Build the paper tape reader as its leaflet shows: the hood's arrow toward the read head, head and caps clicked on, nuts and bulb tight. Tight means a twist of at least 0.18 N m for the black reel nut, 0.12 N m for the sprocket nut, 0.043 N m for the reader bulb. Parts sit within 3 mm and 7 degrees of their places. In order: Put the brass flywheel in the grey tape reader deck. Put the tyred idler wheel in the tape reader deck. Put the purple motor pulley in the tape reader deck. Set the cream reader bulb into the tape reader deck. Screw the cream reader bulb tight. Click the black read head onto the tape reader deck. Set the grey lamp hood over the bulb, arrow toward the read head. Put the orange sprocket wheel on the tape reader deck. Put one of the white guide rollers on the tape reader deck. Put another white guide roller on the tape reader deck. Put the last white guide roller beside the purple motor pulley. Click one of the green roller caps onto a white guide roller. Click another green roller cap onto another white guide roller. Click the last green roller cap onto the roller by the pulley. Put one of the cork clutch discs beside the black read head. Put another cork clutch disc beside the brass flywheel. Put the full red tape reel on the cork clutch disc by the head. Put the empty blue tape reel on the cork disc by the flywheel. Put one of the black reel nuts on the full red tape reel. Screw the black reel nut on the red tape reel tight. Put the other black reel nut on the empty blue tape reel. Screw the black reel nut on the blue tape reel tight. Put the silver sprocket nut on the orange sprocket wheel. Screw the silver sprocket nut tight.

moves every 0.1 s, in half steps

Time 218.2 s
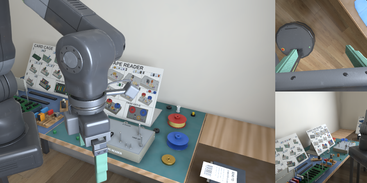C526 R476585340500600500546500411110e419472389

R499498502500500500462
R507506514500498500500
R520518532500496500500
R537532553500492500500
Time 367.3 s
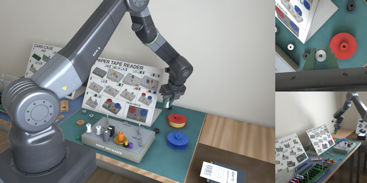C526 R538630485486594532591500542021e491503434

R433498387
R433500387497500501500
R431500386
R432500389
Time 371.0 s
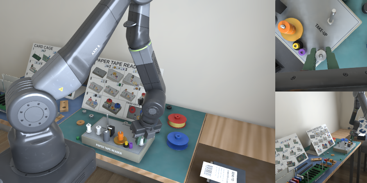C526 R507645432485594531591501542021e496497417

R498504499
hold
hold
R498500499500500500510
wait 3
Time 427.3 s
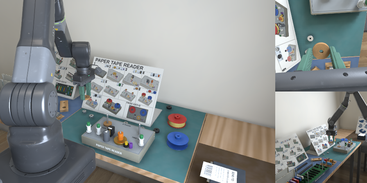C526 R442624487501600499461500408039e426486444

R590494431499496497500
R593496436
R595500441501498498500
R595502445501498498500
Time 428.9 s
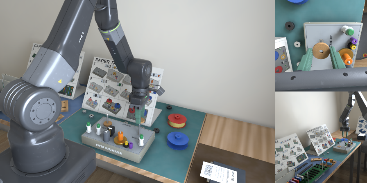C526 R506630451503600499466500406039e469488433

R498502499
hold
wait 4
R496498499
hold
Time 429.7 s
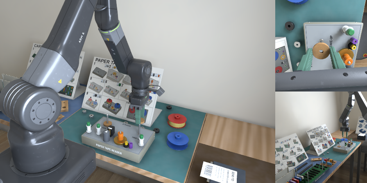C526 R506631451503600499466500406039e469488433

hold
hold
R498502499
R498504499
R498508499
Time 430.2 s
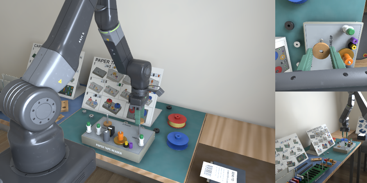C526 R505631451503600499466500406039e469489434

R499510497
R499510497
R497510497
R498510499
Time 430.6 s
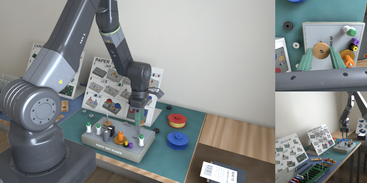C526 R505634451503600499466500406039e471490435

R498510499
R498510499
R497510497
R499510497
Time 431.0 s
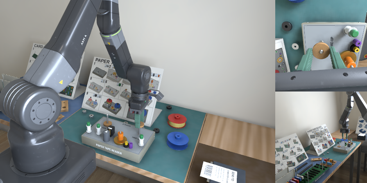C526 R505636451503600499466500406039e472492437

R498508499
R498508499
R498510499
R499510497
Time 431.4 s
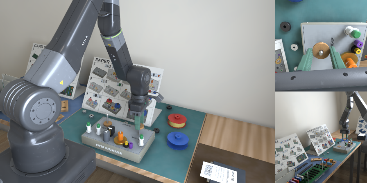C526 R505638451503600499466500406039e473494438

R499510497
R498510499
R498510499
R498510499
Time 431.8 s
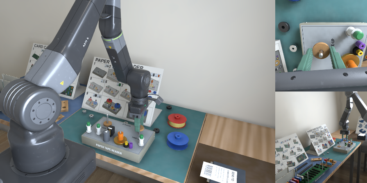C526 R505641451503600499466500406038e474495440

R499510497
R499510497
R498510499
R498510499
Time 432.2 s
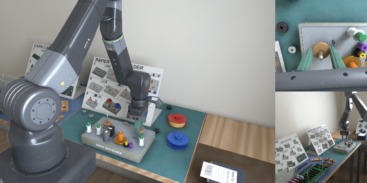C526 R505643451503600499466500406038e475497441

R498510499
R499510497
R499510497
R498510499
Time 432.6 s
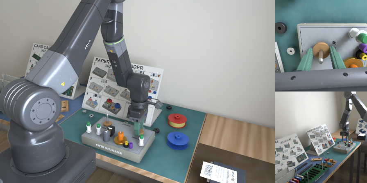C526 R505645451503600499466500406038e476499443

R498510499
R498506499
R499502497
hold
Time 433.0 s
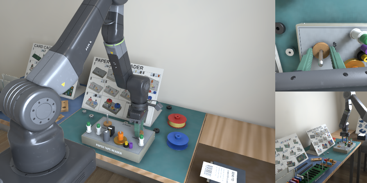C526 R505647451503600499466500406038e477501444

hold
R498500499500500500511
hold
hold
hold
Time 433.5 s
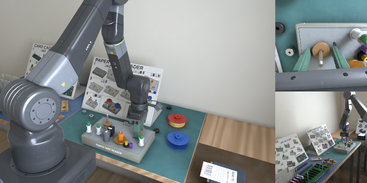C526 R505648451503600499466500406049e477501444

R499494497
R502472494
R513452488500498500495
R542454476501480498500
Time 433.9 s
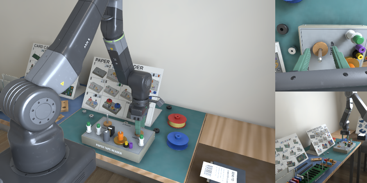C526 R508641450503600499468500405049e476497440

R571468473499458497500
R589484510499440497500
R592494556500428496500
R585500584500420494500
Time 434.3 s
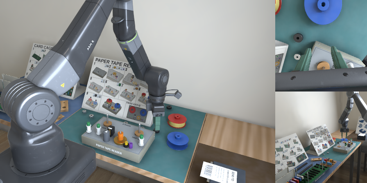C526 R526638455506600501514500401044e482497435

R576500591500418494500
R571498593502416494500
R570500595504416495500
R569504597504422495500
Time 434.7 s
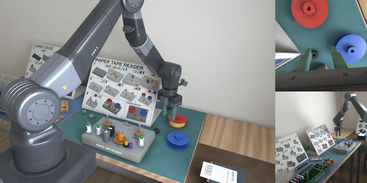C526 R542639475507600507569500428044e487506441

R568510594504430495500
R557518583503444497500
R548524564503462499500
R529526542503480499500
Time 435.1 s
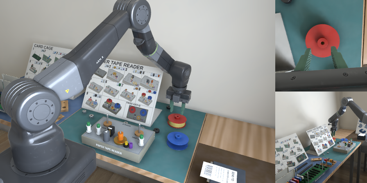C526 R553642491505599510589500455044e494520448

R515524521
R503514508
hold
hold
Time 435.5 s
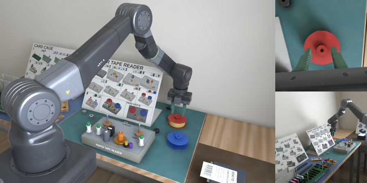C526 R556646494505599511591500458044e495525450

hold
R501510498
R501520498
R501522498
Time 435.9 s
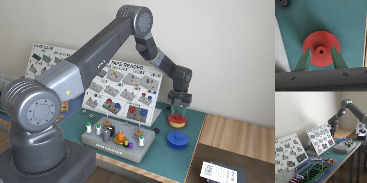C526 R556649493505599511591500458044e496526450

R498518499500500500460
R498510499500500500460
R498502499500500500460
R498498499501500498462
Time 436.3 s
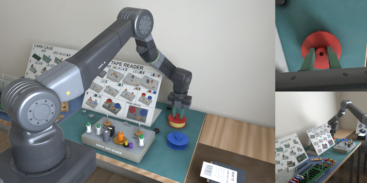C526 R556651493505599511591500458028e497528451

hold
hold
R498500499
R498500499500500500500
hold
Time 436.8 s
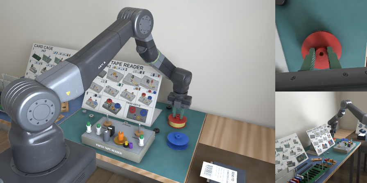C526 R556651493505599511591500458027e497528451

hold
R498472499
R496440499
R493402497
R484386491
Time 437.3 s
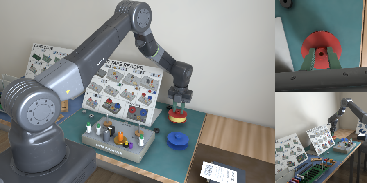C526 R556640493505599511591500458027e494521448

R458392477
R428412460
R404440449
R392466442
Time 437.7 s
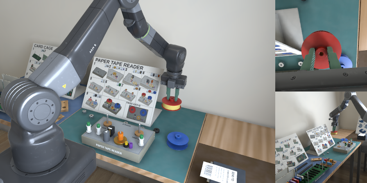C526 R545622487506599512591500458027e482501440

R385486439
R385494439
R382498444
R379498452
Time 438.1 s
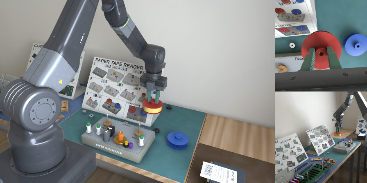C526 R521620475506599511591500458027e469488433

R376498461
R374498471
R374498486
R377500500
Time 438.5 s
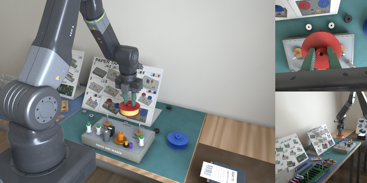C526 R491620468506599511591500458027e454481430

R390502506
R409504507
R435508506
R459510505
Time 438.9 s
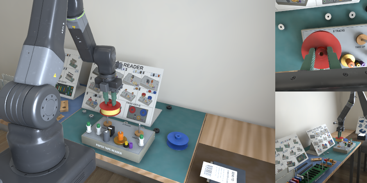C526 R471621469506599511591500458027e443479432

R480510501
R494506500
hold
hold
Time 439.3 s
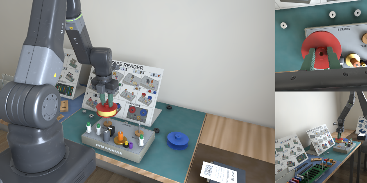C526 R469623470505599511591500458027e442480434

R501498498
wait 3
R500500500
R500504500
R501508498
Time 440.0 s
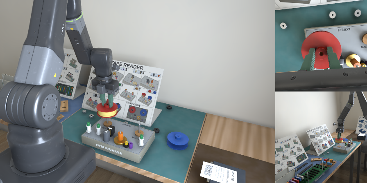C526 R469624470505599511591500458027e442481434

R499510497
R499510497
R499508497
R501508498
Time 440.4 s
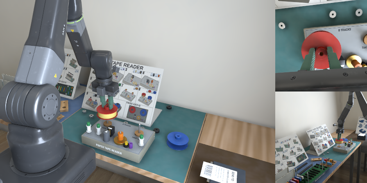C526 R469626470505599511591500458027e443482436

R500510500
R500510500
R499510497
R499510497
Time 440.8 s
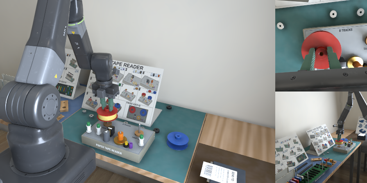C526 R469628470505599511591500458027e443484439

R499510497
R499508497
R499508497
R499510497
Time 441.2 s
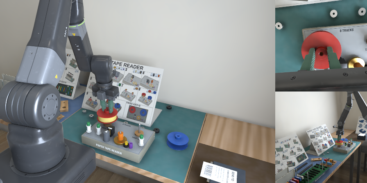C526 R469631470505599511591500458027e444485441

R499510497
R499510497
R499510497
R499510497
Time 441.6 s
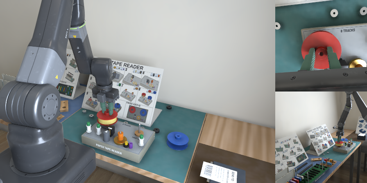C526 R469634470505599511591500458027e444487444

R498510499
R498510499
R499508497
R499508497
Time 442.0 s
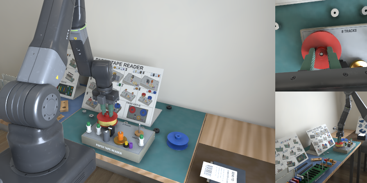C526 R469636470505599511591500458027e445489446

R499510497
R498508499
hold
R499498497
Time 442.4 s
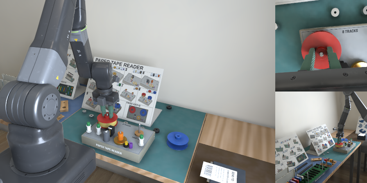C526 R469638470505599511591500458027e445491448

hold
hold
R499498497500500500510
hold
hold
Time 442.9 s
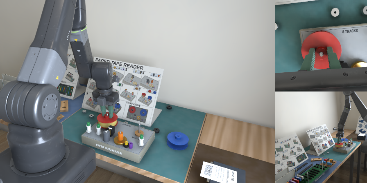C526 R469638470505599511591500458028e445491448

hold
hold
R500500500
R503488499
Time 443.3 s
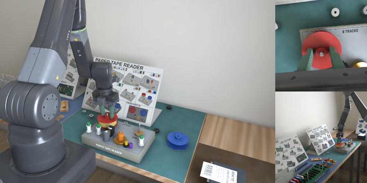C526 R469638470505599511591500458037e445491448

R510464496
R533448492500500500507
R569448483
R602462476497500501500
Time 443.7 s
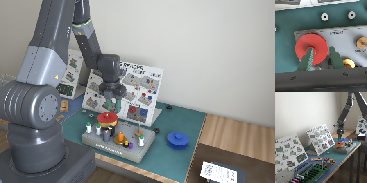C526 R479628467505599511591500458043e449485438

R617478471495500502500
R621490471495500502500
R624496470493500501500
R624500470493500501500
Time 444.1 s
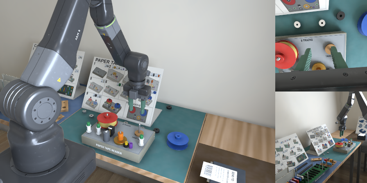C526 R506626461503600507591500458044e464486433

R621502471493500501500
R621506471495500502500
R621510471495500502500
R620522470494500500500
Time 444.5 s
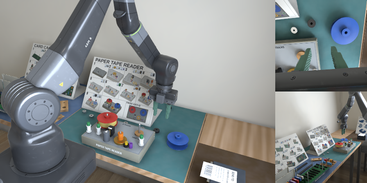C526 R532628455500600503591501458044e481493430

R612538474494500500500
R591554478
R555568486
R525566493
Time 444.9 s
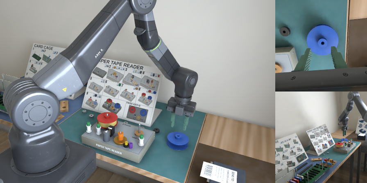C526 R549640451499600500591501458044e496506431

R507552499
R500532500
R497514501
hold
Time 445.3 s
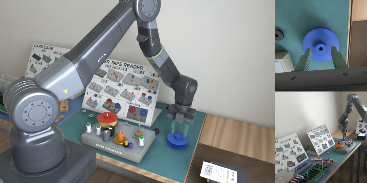C526 R550647451500600500591500458044e500512433

R496498499
hold
R498502499
R498514499
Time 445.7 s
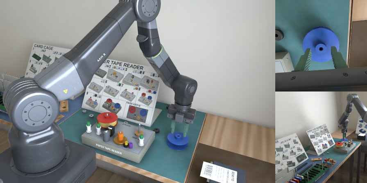C526 R550647451500600500591500458044e500512433

R498522499
R498520499
R498514499500500500460
R498508499500500500460
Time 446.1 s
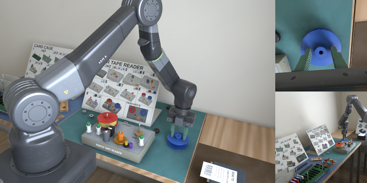C526 R550651451500600500591500458044e501515435

R498502499500500500460
hold
R496498499500500500464
hold
hold
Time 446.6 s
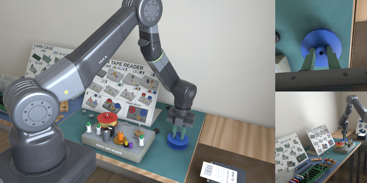C526 R550652451500600500591500458026e502515435

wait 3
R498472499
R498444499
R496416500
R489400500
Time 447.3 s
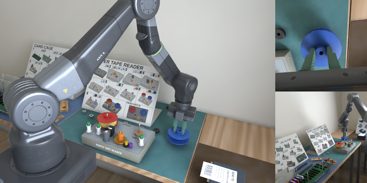C526 R549642451500600500591500458026e498508432

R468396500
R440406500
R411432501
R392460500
